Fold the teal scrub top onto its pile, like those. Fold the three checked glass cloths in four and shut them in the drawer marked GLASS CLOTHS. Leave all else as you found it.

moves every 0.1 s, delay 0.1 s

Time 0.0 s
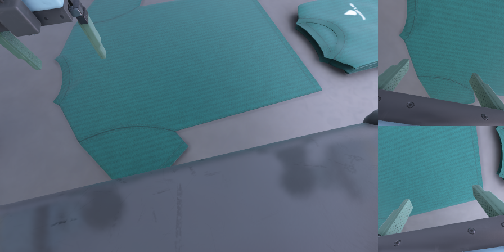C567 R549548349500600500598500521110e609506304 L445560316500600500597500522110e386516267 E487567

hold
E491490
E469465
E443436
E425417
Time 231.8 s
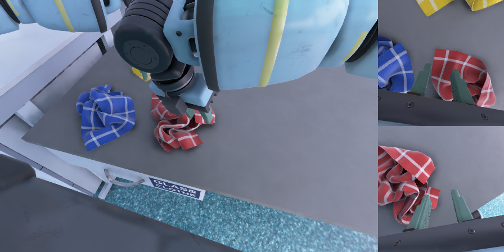C554 R509573315535592515585475454037e561511281 L475580359500600500600500502036e411521317 E517554

R500501499500492496500e498503501
R499500499500497499500e503511503 L500501500
Re504515504
R500500500500496498500
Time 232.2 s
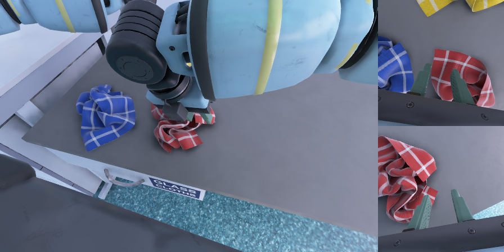C554 R509574315537591519588471463037e561515282 L475581359500600500600500503036e411522317 E517554

R500501499500490495497 L500500500
R500500498500486494500 L500500500
R500501498499485494500 L501502501500499500500
R500501499499485494500
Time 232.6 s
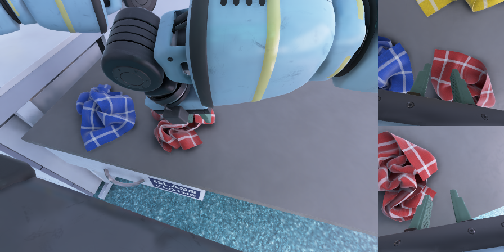C554 R509574314540588524591466475034e561514282 L475581359500600500600500503036e411521317 E517554

R499501499500485493500e498503501 L501502501500499500500
R499501499500485493500
R500501499499485493500 L500502500500499500500
R500501500499486494500e500504501 L501503501
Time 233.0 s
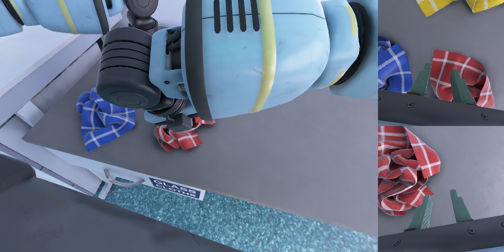C554 R509574314542584534589455499034e560515282 L475582360500600500600500504036e411522317 E517554

R499501500500485494500 L501503501
R500502500500485494500 L501502501500499500500
R500502500500485493500 L501502500
R499502500500485493500 L501502500
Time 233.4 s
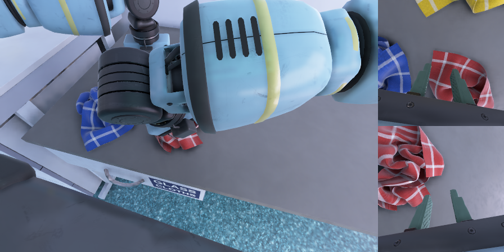C554 R509575314542581542584448516034e560515282 L475583360500600500600500506036e412522317 E517554

R499502501499485493497 L500503501500499500500
R499502501499485494497 L500503501
R499502501500485494500 L501503500
R499502501500485494500 L501503500500499500500
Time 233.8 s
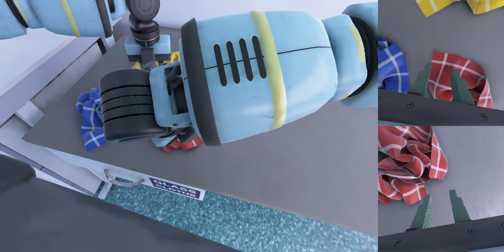C554 R508576314538576552570439537031e561513282 L476584360500600500600500507036e412523317 E517554

R499503501499485493500 L501503501
R499503501499485493500 L501504501e502498501
R499503501500486494500 L500504501500499500500
R500503501500485494500 L501503501
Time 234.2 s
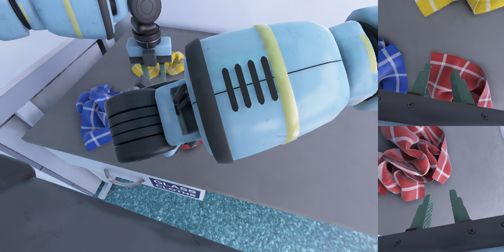C554 R508577315533573560553433552031e562512281 L476586361500600500600500508036e413523318 E517554

R499503501500485494500 L501504501
R499504501500485493500 L501504501500499500500
R498504500499485493500 L500504501
R498505501500487494500e501494498 L501505501
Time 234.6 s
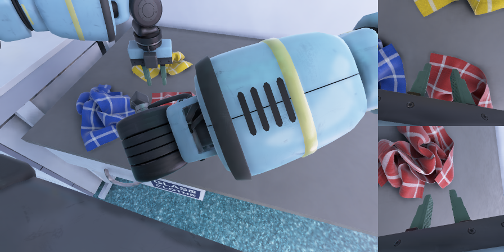C554 R508579315526570566533429562031e564511281 L476587361500600500600500510036e413524318 E517554

R500508502503489494497 L501506501
R501518507507492495500 L501513501
R503534513511496496500e491530509 L501522501
R502532511509499497500e494536510 L501521501500499500500
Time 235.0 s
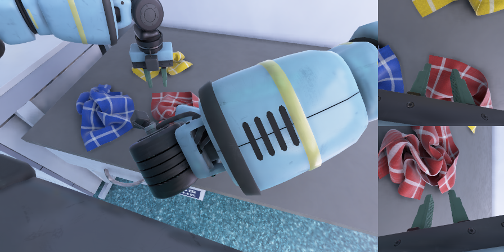C554 R508585318522563575517422560028e562515282 L477592362500600500600500510036e414527319 E517554

R501515505 L500510501
R501502501502500500500
R500499499501500500500 L500499499
hold
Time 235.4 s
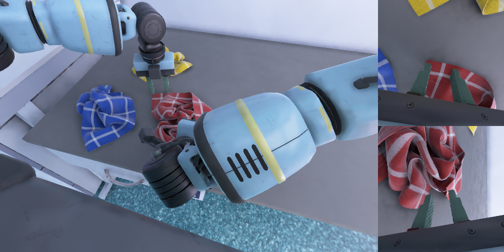C554 R508592320523557579515418555028e561521283 L477597362500600500599500511036e415528319 E517554

R500500500
hold
R500500501 L500500500
R502500506 L500501500
R503500510 L500503500
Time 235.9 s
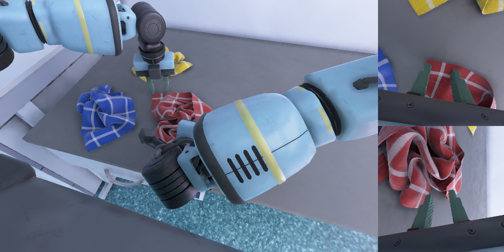C554 R508592320523557579515418555028e561521283 L477597362500600500599500511036e415528319 E517554

R503500512 L500503500
R503500512 L500503500
R503500512 L500503501
R504499512 L500503501500501500500
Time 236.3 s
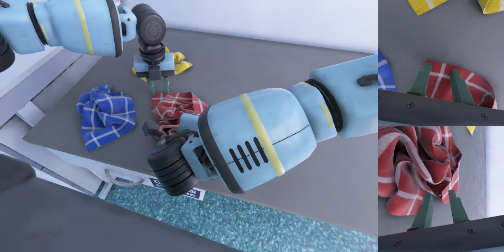C554 R510592325523557579515418555028e563521283 L477598362500600500599500511036e415529319 E517554

R503499512500501501500 L500503500
R503500511 L500503500
R502500506500500500500 L500502500
hold
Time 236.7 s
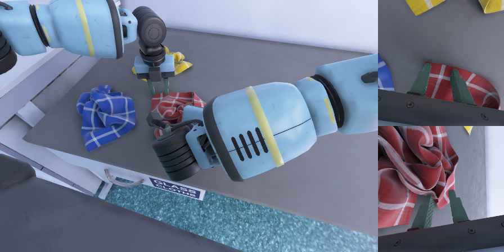C554 R511592330523558578517418555028e565521283 L477599362500600500600500510036e415529319 E517554

hold
R499500500500500500491
hold
R499500500500500500488
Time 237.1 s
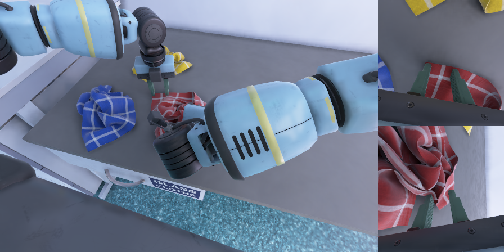C554 R511591330523558578516418555019e565521283 L477599362500600500600500510036e415529319 E517554

hold
R500500500500499500495
R500500500500499500495
hold
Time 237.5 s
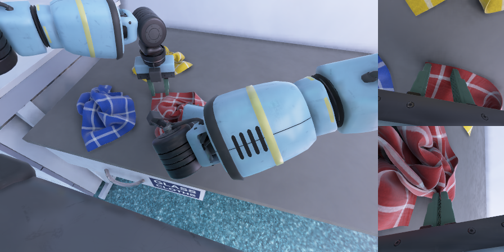C554 R511591330523558579516418555002e565521283 L477599362500600500600500510036e415529319 E517554

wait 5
L500501500
L500502500
L500503500
L500503500
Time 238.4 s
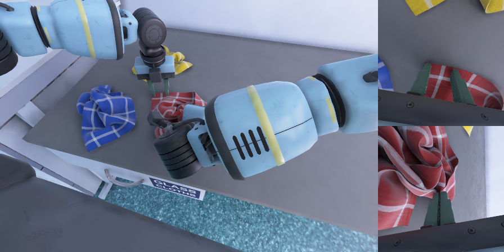C554 R511591330522558579516418555002e565521283 L477600362500600500600500510036e415530319 E517554

L500503500
L500504500
hold
R500500500 L500504500500500500500
hold
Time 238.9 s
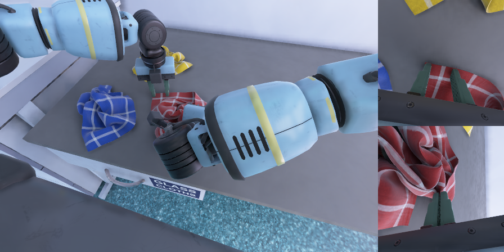C554 R511591330522558579516418555002e565521283 L477600362500600500600500510036e415530319 E517554

hold
L499504500500500500493
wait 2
L500504500500500501504
hold
L500503500500500500500
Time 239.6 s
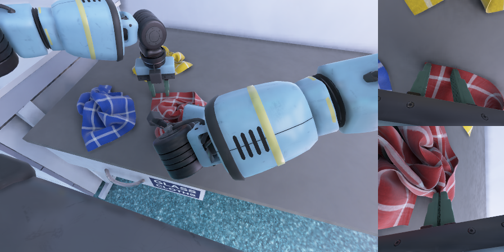C554 R511591330522558579516418555002e565521283 L477600362500600501600500510035e415530319 E517554

L499503500500500500490
hold
L499504500500500500493
L499504500499500500504
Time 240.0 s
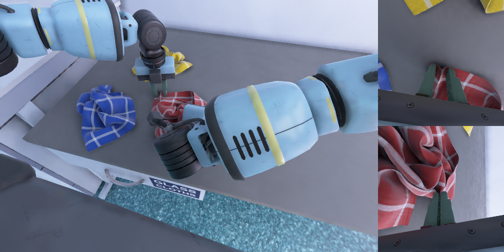C554 R511591330522558579516418555002e565521283 L477600362501600501600499510023e415530319 E517554

L499504500499500501495
L500504500500500501500
hold
L499503499
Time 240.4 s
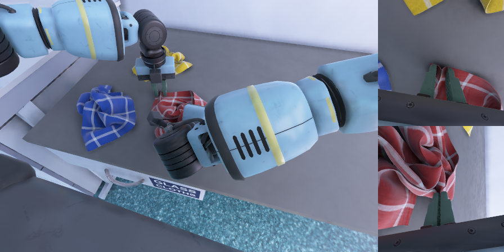C554 R511591330522558579516418555002e565521283 L477600362500600501600500510018e415530319 E517554

L499503499500500500493
L499504500
hold
hold
L499503500499500500497
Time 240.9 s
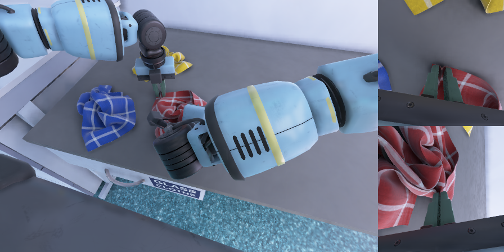C554 R511591330522558579516418555002e565521283 L477600362501600501600499510011e415530319 E517554

hold
L500504500500500501495
hold
L499504500500500500500
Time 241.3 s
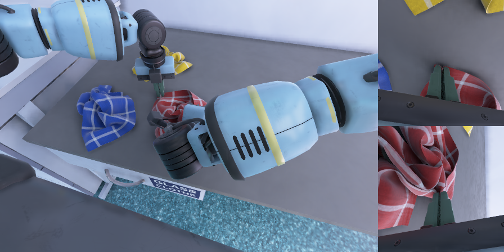C554 R511591330522558579516418555002e565521283 L477600362500600500600500510002e415530319 E517554

L499503500
hold
hold
L500504500
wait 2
R504487501496499505500e516487495 L501488498
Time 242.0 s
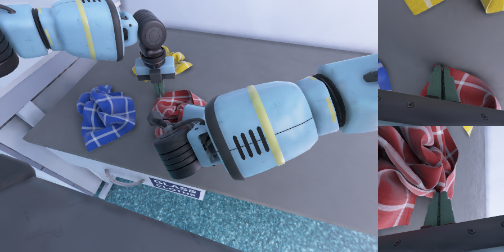C554 R511591330522558579516418555002e565521283 L477600362501600500599499510002e415530319 E517554

R508473502491497509500e534477490 L503472496
R511467502489496511500e540479487 L505462495500501501500
R511468501489496511500e542483485 L505462494499503501500
R512469503490496511500e538486484 L506463495500504500500
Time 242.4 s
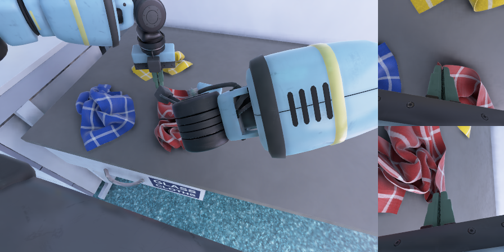C554 R514579331511569571523429566002e576514279 L479587360500600500600500509002e414526319 E517554

R512470503490496511500e536489483 L505465494500505500500
R512470504490496511500e533492483 L505465493500506500500
R513471504489496512500e530494483 L506465492499506500500
R514470504489496511500e528498484 L507465492499506500500
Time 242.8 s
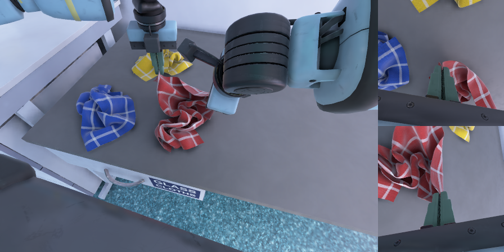C554 R521565332491581558530447579002e595508270 L481570357500600500600500500002e415516317 E517554

R515470503489496511500e524501486 L508465492500506500500
R516471502490496511500e521502487 L509465492500506501500
R517470501490496510500 L509465492500506501500
R518468501490496509500 L511464493500506500500
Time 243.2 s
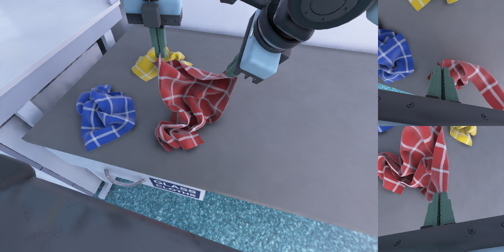C554 R528551333474586544532465588002e604509265 L485554353499600500600501490002e419509316 E517554

R519466501491497509500 L513463493500505500500
R521467500491497509500 L514463492500505500500
R523467499491497510500 L516463491500506500500e518481495
R525468498491497510500 L517465491500506500500e520480494
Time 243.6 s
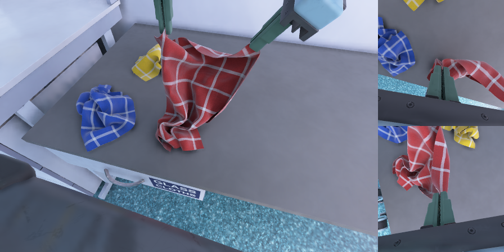C554 R536538333462587532532480593002e608509262 L490540350500600500599500483002e424504315 E517554

R525470497491497509500 L518467491500506500500
R526473495492497508500e505497494 L520472491500506500500
R527476494493497508500 L522476491500505500500
R530480493495498505500 L524480490500503500500
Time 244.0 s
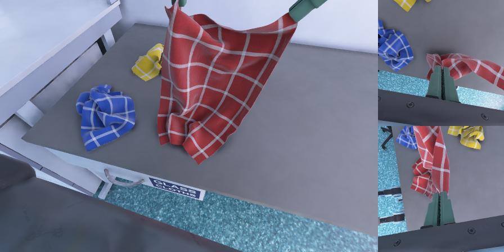C554 R549524330447583517528498596002e611509259 L500525346500600500596500474002e436496312 E517554

R534484492 L527483490
R536487490 L530487489
R535489489e513498485 L531490488
R522494493e508496489 L520494493
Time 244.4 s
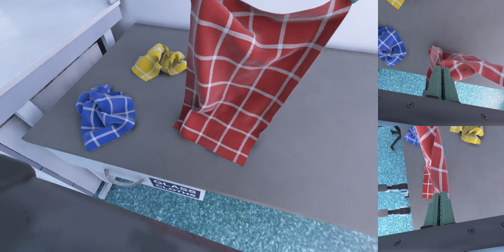C554 R564518326445582516528500596002e616509254 L512519341500600500596500472002e449493309 E517554

L506498498
hold
hold
E499499
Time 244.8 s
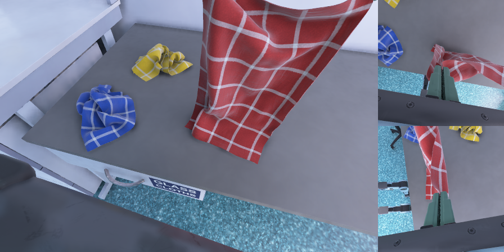C554 R566517325446583515528500596002e617508253 L514518340500600500596500473002e450492309 E517554

E484490
E457473
R500500500 E430456
E418448
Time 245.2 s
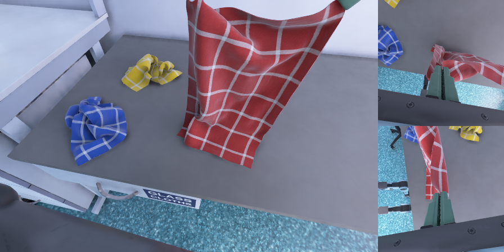C549 R552519332444583507513500599002e613510268 L499520339500600500599500487002e440494299 E509549

E428455
hold
hold
hold
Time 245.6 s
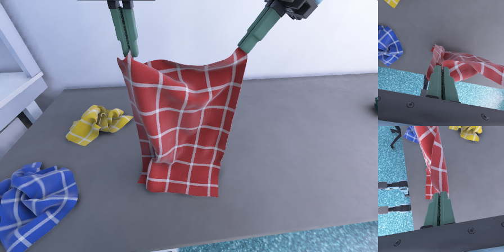C540 R527521339444583494489500599002e602512291 L473522333500600500599500511002e426496280 E495540

hold
hold
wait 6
R496499496 L492498495
R493498491 L485497490
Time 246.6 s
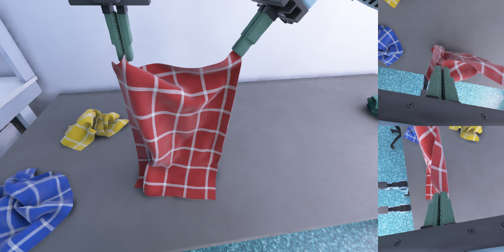C540 R526521339444583493488500599002e601512292 L472522332500600500599500512002e424496279 E494540

R490498488 L481496488e478496491
R491498489 L481496488e480496491
R492498490 L482496489e480498491
R492498490 L484497490
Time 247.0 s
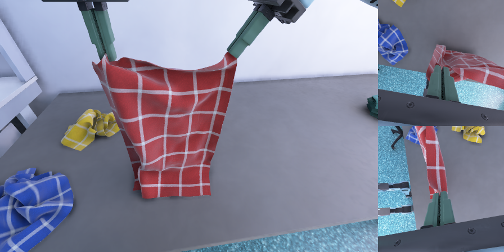C540 R522520334444583493488500599002e602511292 L464520327500600500599500512002e415495275 E494540

L490498493
R499499498
hold
hold
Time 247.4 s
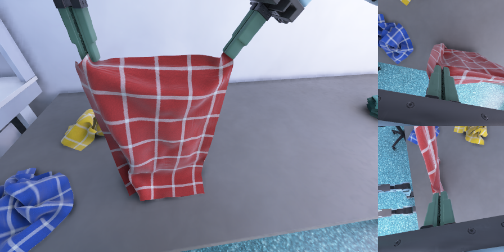C540 R520520332444583493488500599002e602511291 L461520325500600500599500512002e412495274 E494540

hold
R499496499e496507505 L500496500e500505505
R499488499501500500500e491512510 L500488499e501506509
R500481500e487508511 L500480499e503496506
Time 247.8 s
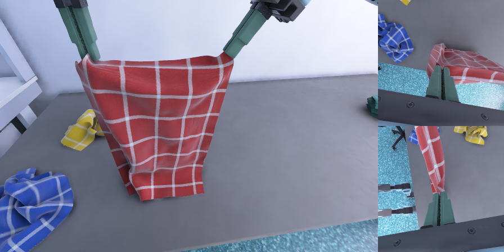C540 R520520332444583493488500599002e601513293 L461520325500600500599500512002e412496275 E494540

R500475500e484501510 L500475500e504483500
R500473499e483495507 L500473500501500500500e505476497
R500476499e486492505 L500476500e504477496
R500480500e489491503 L500480500e503480497
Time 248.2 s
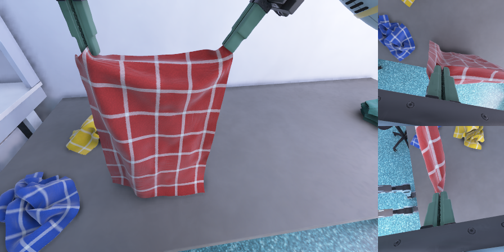C540 R520518334444583494488499599002e594522299 L461518327500600501599500512002e414499278 E494540

R499482501e490491502 L500482500e503482498
R499482501e490491502 L500482500e503482498
R500484500e490492502 L500484500e503483498
R500486500e490494502 L500487501e502485499
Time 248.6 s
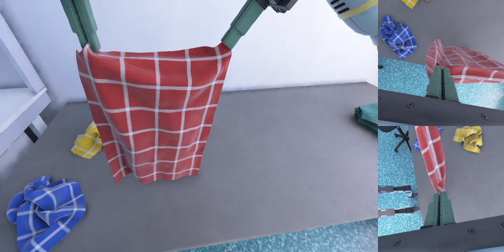C540 R520517337444583494488499599002e588526302 L460517329500600501599500512002e415498279 E494540

R500492501e491498502 L500492502499501500500e500487500
R500499502e493502502 L500498501
R500502501499500500500
hold
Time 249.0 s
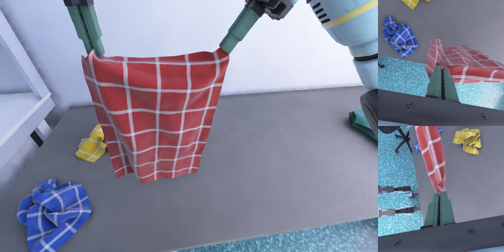C540 R520521339444583494488500599002e585533305 L460521332500600500599500511002e415501280 E494540

hold
hold
L500499500 B500499500
B500495500
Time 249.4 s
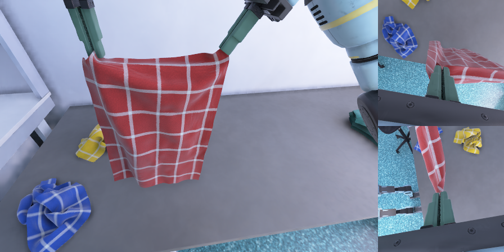C540 R520520339444583493488500599002e585533305 L460521332500600500599500511002e415501280 E494540

B500489501
B500483502
B501478502
B501473502
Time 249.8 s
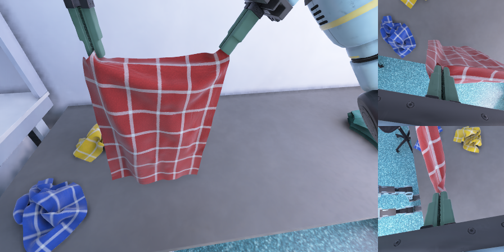C540 R520520339444583493488500599002e587532305 L460520332500600500599500511002e416501281 E494540

B501469503
R501500500 B500467504
B500466504
B501466503
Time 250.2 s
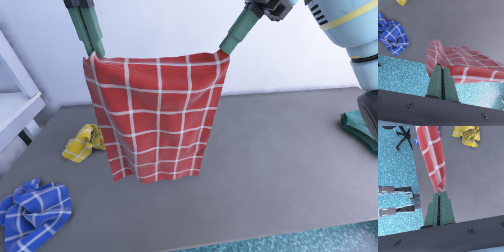C540 R520520339444583493488500599002e585532305 L460520332500600500599500511002e415500280 E494540

B501466503
B501469503
B501473503
B500477502
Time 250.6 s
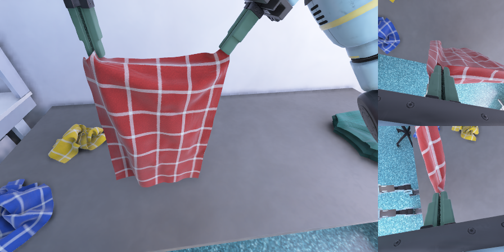C540 R520521339444582493488500599002e586532305 L460520332500600500599500511002e416500280 E494540

B500482501
B500487501
B500494501
hold
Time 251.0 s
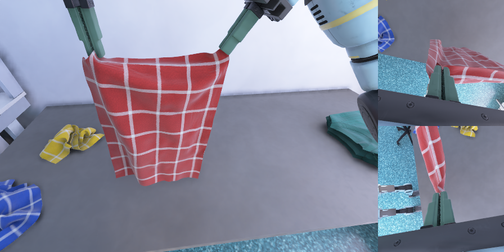C540 R520520339444582493488500599002e585532305 L460520332500600500599500511002e414500280 E494540

hold
hold
hold
hold
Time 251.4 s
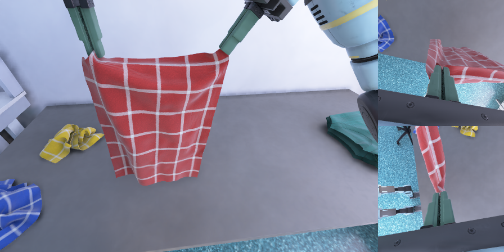C540 R520520339444583493488500599002e585532305 L460520332500600500599500511002e415500280 E494540

E504502
E515508
E524512
E522511
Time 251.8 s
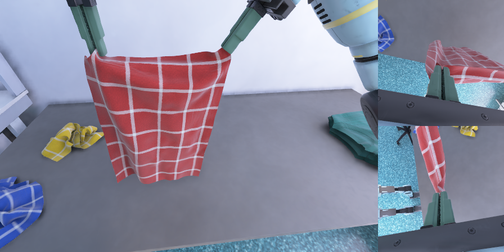C541 R523520338444583495492500600002e588532302 L463520333500600500600500508002e416500283 E496541

hold
hold
hold
hold
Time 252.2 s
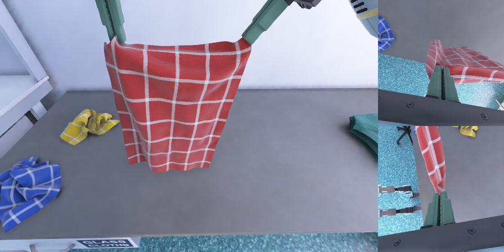C543 R530520337444583499498500600002e592532297 L470520336500600500600500502002e420500289 E500543

hold
hold
hold
R502500484498500500500e513500495 L501500485498500500500
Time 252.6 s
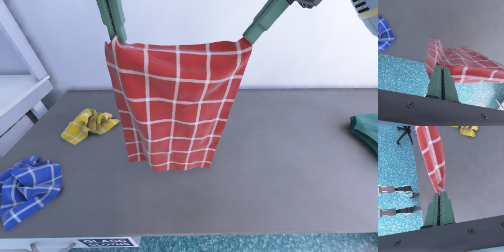C543 R530520337444583499498500600002e592532297 L470520336500600500600500502002e420500289 E500543

R503500469496501500500e525498490 L502500471496501500500e486497494
R504500464495501500500e528494487 L501500468495501500500e486496493
R504501467495500500500e526492487 L501501471495501500500e489497494
R503502474495500500500e521492488 L501502477494500500500e492499496
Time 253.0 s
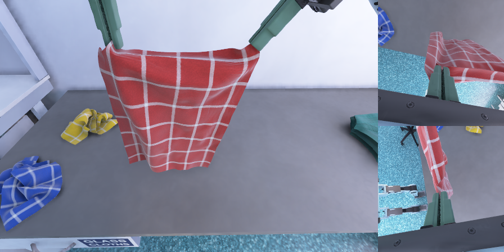C543 R531520325444582495499505600002e603530292 L470520325500600495600500501002e414498287 E500543

R502502479494501500500e516493490 L501501481494500500500e495499497
R502502484494501500500e510496494 L501501486495501500500e497499498
R502503490495500500500 L501503491496501500500e498499499
R501506497498500500500 L500507497e497501500
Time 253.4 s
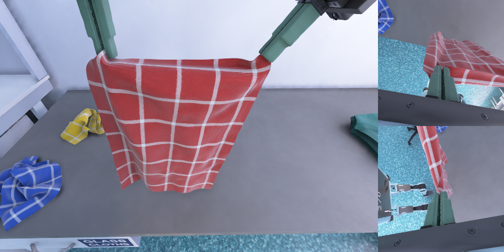C543 R532520317443582490500512599002e608528289 L471520318500599488600500500002e413498286 E500543

R500512502 L500512502
R500519505501500500500 L500518505501501500500
R501523507502500500500 L500523508502500499500
R501525508503500500500 L499526509502500500500
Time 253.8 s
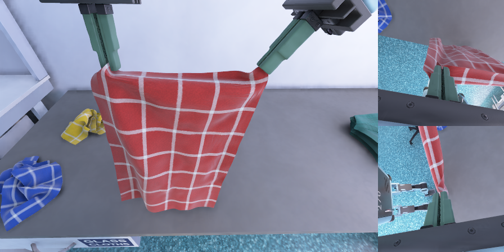C543 R532527318443582490501513599002e610533289 L471527318500599487600500499002e410502287 E500543

R500525510 L499525510503500500500
R500523511503500500500 L500523510503500500500
R500520511504500500500 L500520511504501500500
R501518512504500500500 L500518513505501500500
